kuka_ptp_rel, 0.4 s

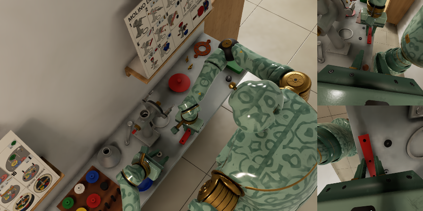R joints 89 16 -101 111 -134 97 -27, 376 -15 818, -1 0 -100, 100 9 -1, 23. L joints 34 72 -33 128 -86 69 -75, 371 182 934, -1 -79 -61, -100 2 0, 37. Torso joints 269. Base. Camera -13 539 2315, 34 -34 -88, -79 -61 -7

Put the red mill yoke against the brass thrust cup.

R: PTP_REL {A1 1.01, A2 6.41, A3 6.26, A4 5.43, A5 3.75, A6 -0.09, A7 3.21}
R: GRIP(0.0)
L: PTP_REL {A1 0.06, A2 -0.07, A3 -0.05, A4 -0.03, A5 -0.08, A6 0.05, A7 0.05}
